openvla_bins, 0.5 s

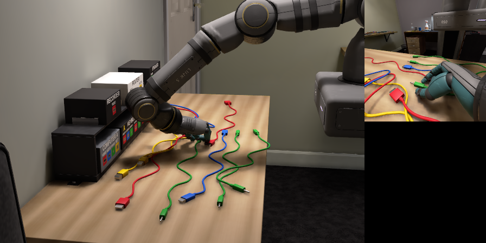R 42 43 1278, 14 47 87, 98 5 -19, 8, tips 14 24 105, 13 54 105, 5 36 62. Base. Camera 1165, -1 -96 -28

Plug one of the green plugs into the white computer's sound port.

129 128 127 128 128 128 1 128 133 128 129 124 128 128 128 128 128 128 128
